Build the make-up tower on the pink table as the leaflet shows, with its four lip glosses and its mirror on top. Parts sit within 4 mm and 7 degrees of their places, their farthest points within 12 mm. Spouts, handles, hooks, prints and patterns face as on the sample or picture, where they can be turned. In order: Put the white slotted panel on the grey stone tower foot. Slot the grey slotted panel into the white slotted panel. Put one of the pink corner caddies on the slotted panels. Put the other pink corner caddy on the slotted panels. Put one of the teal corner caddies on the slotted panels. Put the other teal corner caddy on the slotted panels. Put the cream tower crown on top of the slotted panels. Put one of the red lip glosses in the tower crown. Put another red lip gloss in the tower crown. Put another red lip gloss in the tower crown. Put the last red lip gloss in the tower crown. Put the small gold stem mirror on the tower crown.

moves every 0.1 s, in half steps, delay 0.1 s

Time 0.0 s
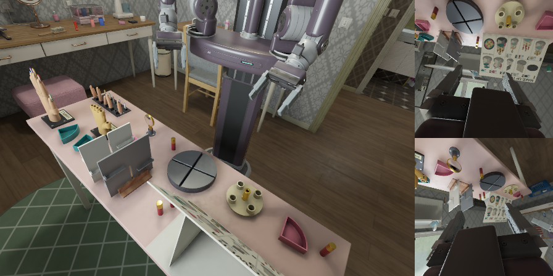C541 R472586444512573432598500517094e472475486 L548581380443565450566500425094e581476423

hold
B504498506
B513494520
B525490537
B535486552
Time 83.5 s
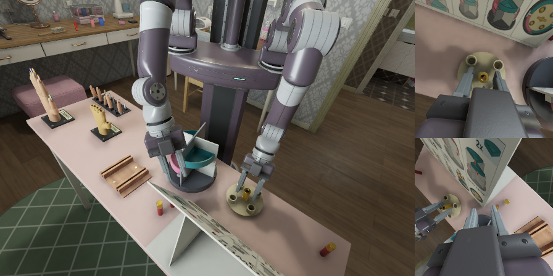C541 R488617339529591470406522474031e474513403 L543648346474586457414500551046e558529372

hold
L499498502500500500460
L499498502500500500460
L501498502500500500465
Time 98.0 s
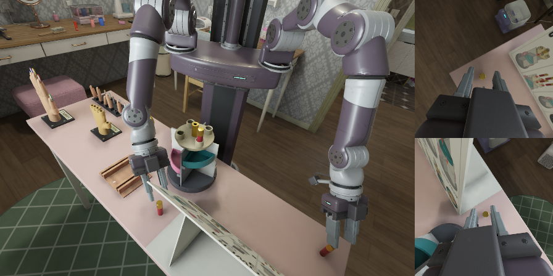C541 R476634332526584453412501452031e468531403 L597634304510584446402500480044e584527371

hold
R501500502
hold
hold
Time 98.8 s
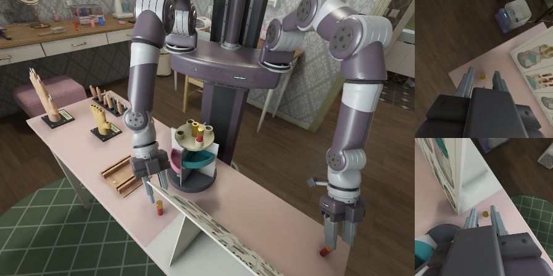C541 R476636332526584453412501452031e468533403 L597637304510584446402500480044e584530370

L499534502
L499526502
L499516504
L501508502
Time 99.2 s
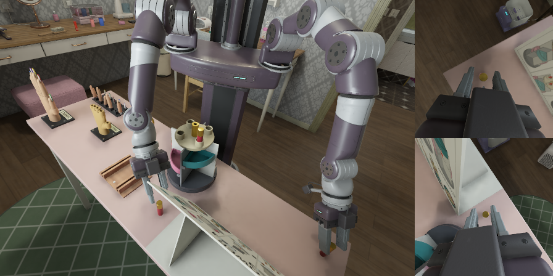C541 R476636332526584453412501452031e468533403 L596645304510584446402500480044e584537369

L501502502
hold
L499498502500502500460
L499498502500502500460
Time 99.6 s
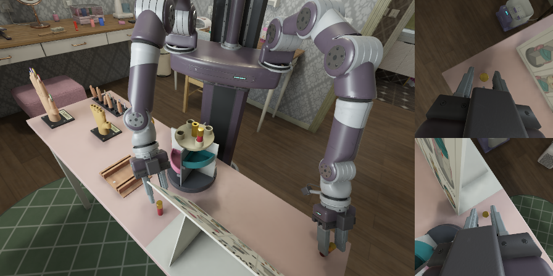C541 R476636332526584453412501452031e468533403 L597647304510584446402500480044e585538369

L499498502500500500473
hold
hold
hold
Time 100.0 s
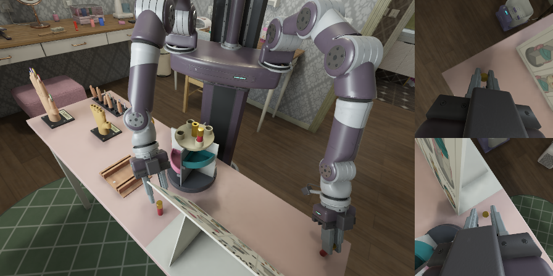C541 R476636332526584453412501452031e468533403 L597647304510584446402500481017e585538369

L499476502500502500500
L495452506500504500500
L476440518500508500500
L452440536500514500500
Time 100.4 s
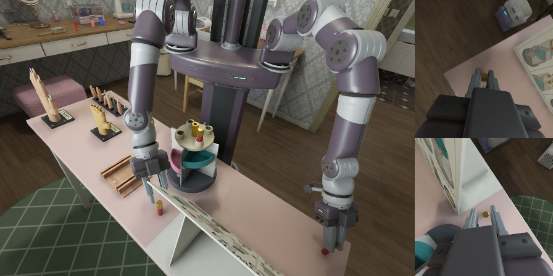C541 R476636332526584453412501452031e468533403 L596642304509584446402500482017e585534369

L436442549500516500500
L428446558502516499500
L422450560502518499500
L420452560503518501500
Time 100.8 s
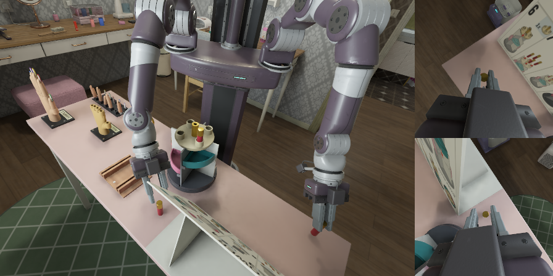C541 R476636332526584453412501452031e468533403 L584630313504584445400500493017e579519374

L420454560501516502500
L421454562501516502500
L421454562500518500500
L421452562500518500500
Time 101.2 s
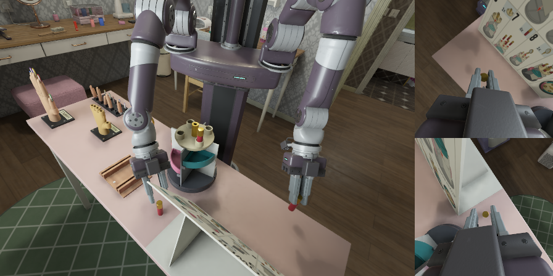C541 R476636332526584453412501452031e468533403 L568620326498584446400500505017e570507381

L421452562502518501500
L421452562502516501500
L423454561501516502500
L421452562500518500500
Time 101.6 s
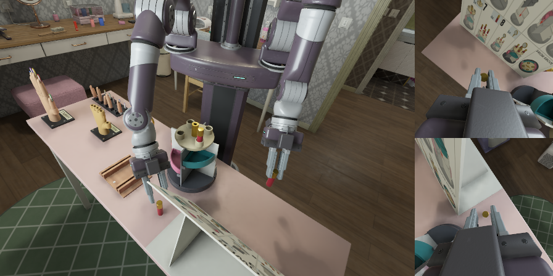C541 R476636332526584453412501452031e468533403 L551611339491584447401500517017e561496391

L422452560500518500500
L420452560501518502500
L421452562501516502500
L421452562501516502500
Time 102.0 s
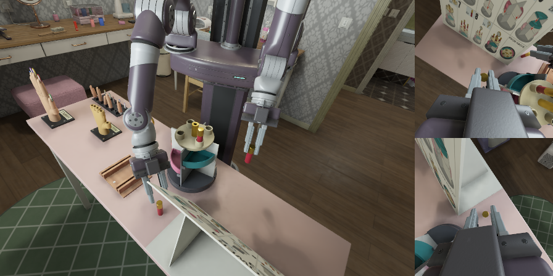C541 R476636332526584453412501452031e468533403 L535601352485584448404500529017e553487404

L421452562501518502500
L421454562501518502500
L421454562500518500500
L419458565500518500500
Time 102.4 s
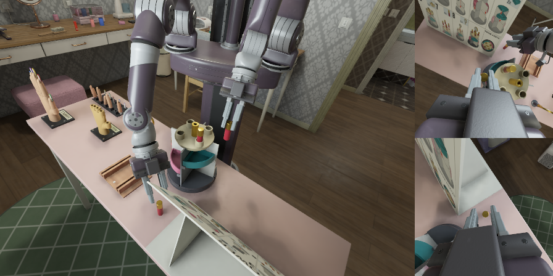C541 R476636332526584453412501452031e468533403 L519591365478584450408500540017e549479416

L416468566501518502500
L416480566501518502500
L426498558501516502500
L439512548501514502500
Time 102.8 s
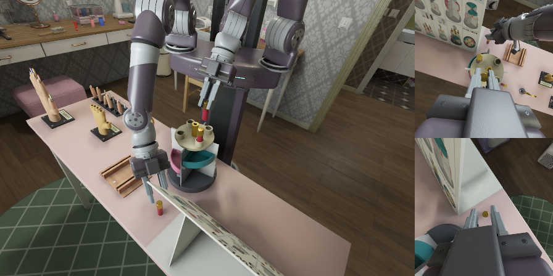C541 R476636332526584453412501452031e468533403 L502585379473584453414501551017e544475424

L462524533501510502500
L482528516501506502500
L494522506
L499512504
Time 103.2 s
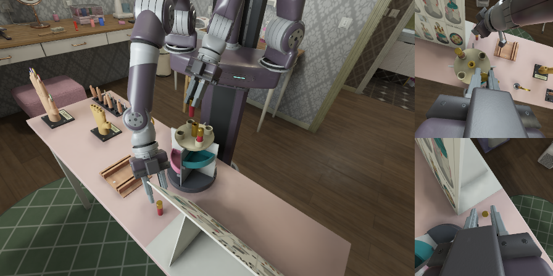C541 R476636332526584453412501452031e468533403 L493589386469584455418500557017e537478425

L501504502
hold
hold
hold
hold
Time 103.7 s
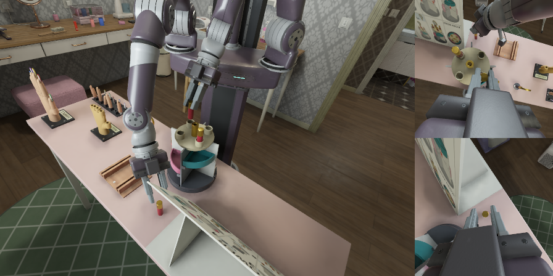C541 R476636332526584453412501452031e468533403 L493591386468584455418500557017e536480424

hold
L503500503
hold
L503498501
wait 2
L500506500
L500512500502500499500
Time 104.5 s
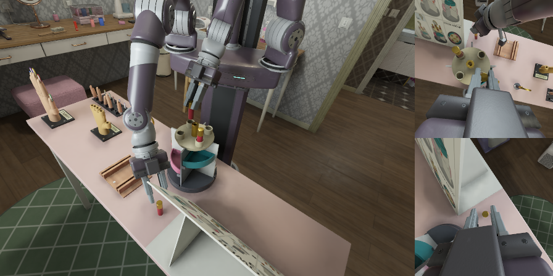C541 R476636332526584453412501452031e468533403 L493591386468584455418500557017e536480424

L500514500
L502512501500500500500
L502510501
L501508502
